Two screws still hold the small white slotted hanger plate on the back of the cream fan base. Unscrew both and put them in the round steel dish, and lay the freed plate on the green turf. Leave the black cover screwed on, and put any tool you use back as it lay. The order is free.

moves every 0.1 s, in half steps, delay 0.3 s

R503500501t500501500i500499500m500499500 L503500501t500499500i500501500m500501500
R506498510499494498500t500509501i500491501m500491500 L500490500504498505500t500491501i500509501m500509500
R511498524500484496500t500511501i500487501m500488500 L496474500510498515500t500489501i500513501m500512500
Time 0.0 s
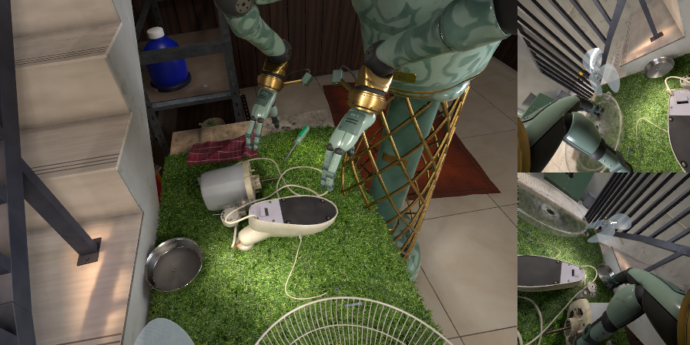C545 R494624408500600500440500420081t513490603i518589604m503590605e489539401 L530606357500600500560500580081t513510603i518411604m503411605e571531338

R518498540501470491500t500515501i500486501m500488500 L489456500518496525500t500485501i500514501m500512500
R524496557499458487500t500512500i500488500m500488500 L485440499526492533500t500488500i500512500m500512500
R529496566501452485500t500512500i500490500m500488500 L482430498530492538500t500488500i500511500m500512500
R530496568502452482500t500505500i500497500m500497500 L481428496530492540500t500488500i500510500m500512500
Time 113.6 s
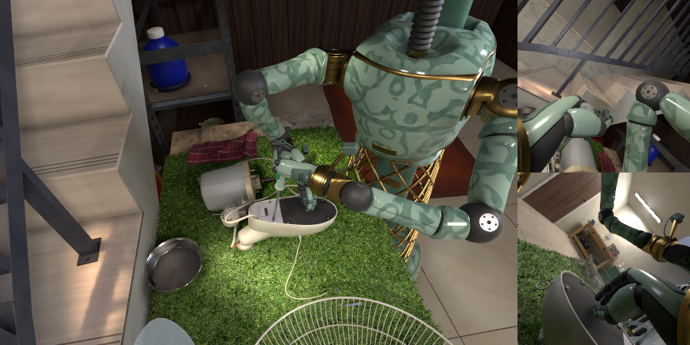C545 R519661378506586449542452423006t512531603i518550605m504550605e489586401 L505612383487506599599508513000t530443588i516468554m505468551e586623335

L512504498495544498500
R496514501
hold
L500502500502502499500
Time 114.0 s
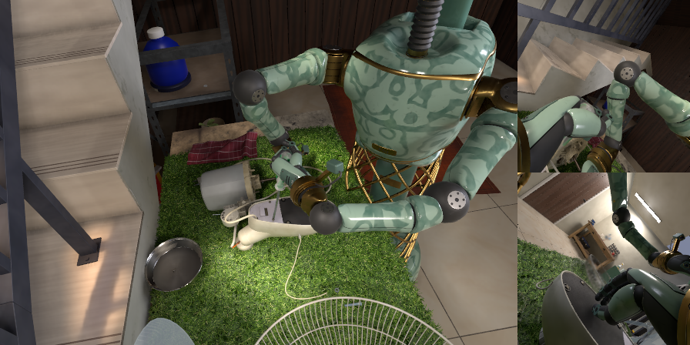C545 R518661378507586449542452423005t513532603i518550605m504550605e489586401 L511613381534513593594506465000t530443588i516468554m505468551e571612341

hold
hold
L499508503
L497512503502496499500
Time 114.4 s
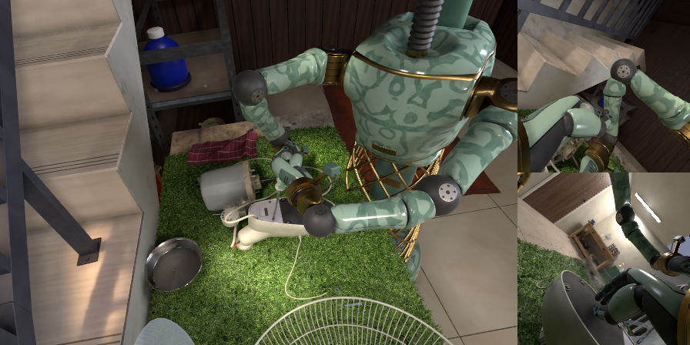C545 R518661378507586449542452423005t513532603i518550605m504550605e489586401 L511613381536513593593506464000t530443588i516468554m505468551e570612341

L490512506506476500500
L482510509511452500500
L471510509515432499500e581562476
L464510505518420497500e574566493
L468508501519426499500e557546497
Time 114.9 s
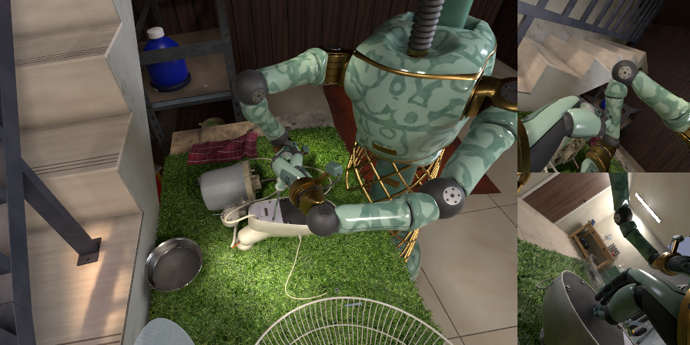C545 R519661378506586449542452423005t512532603i518550605m504550605e489586401 L510613382523511597597509476000t530443588i516468554m505468551e578617337

L476506499518442502500e531502486
R494516500t501476504 L477502500518456502500
L482504503516460502500
L485506495515460501500
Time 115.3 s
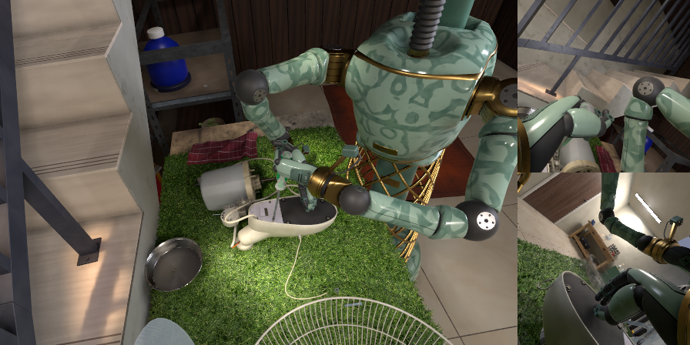C545 R519661379506586449542452423005t512532603i518550605m504550605e489586401 L503612383470503595595511530000t530443588i516469553m505468551e589623333

L483504489516446502500
R497514497t500474503 L475504484519424504500
Rt500473503 L469506475520406501500
R497512499t500473503 L473508470522398500500
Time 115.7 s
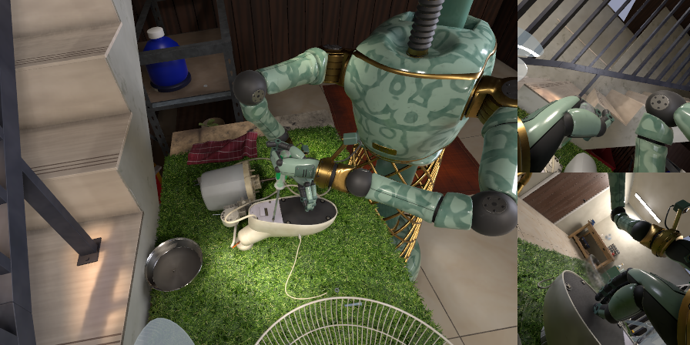C545 R518661379506586449542451423003t512534603i518550605m504550605e489586401 L498611382441494581580509559000t530443588i516469553m505468551e583608330

Rt500473503 L481510467522402500500
R496514500 L492512473518418502500
L496510484511442502500e467522577
L502506489508470503500e488516541
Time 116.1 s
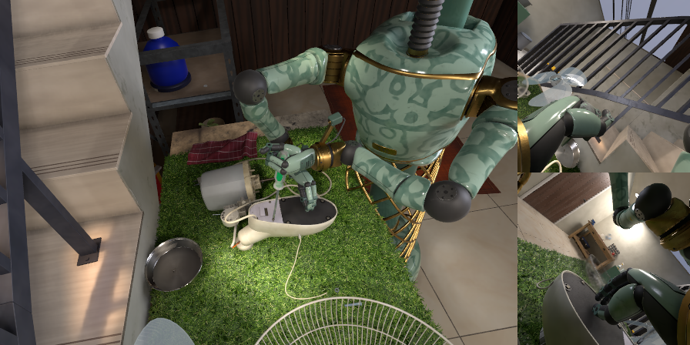C545 R519661378506586449542452423006t513532603i518550605m504550605e489586401 L492609374404485524524499597000t530443588i516469553m505468551e568617348

L505502496503500503500e505510502
L504504509496530501500
R498514501 L503504520489556500500
Rt499474504 L509506529484582498500
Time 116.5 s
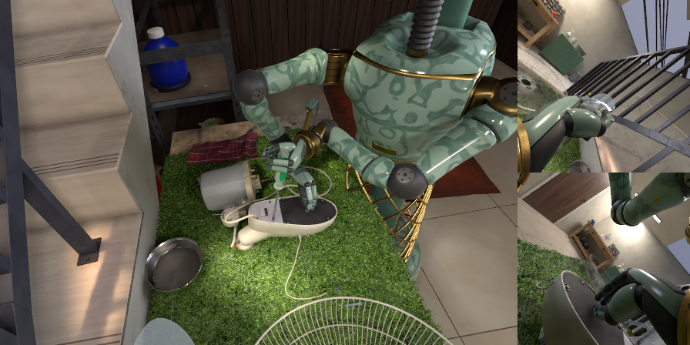C545 R518661378507586449542451423005t514532603i518550605m504550605e489586401 L492609370402484491492492599000t530443588i516469553m505468551e565620356

Rt499475504 L518508531482598498500
L526508529482598498500
L526506524483590496500e566464438
Rt498474503 L525508516486572497500
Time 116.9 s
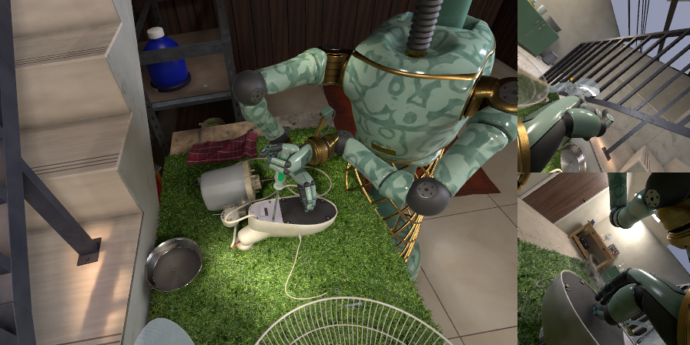C545 R518661378507586449541451423005t514533603i518550605m504550605e489586401 L493609376409486538538501592000t530443588i516469553m505468551e576614337

L520506507490554497500
R498512501 L516506509490546497500
L513508506490542495500e516592543
Rt498474503 L515512499490542495500e497562542
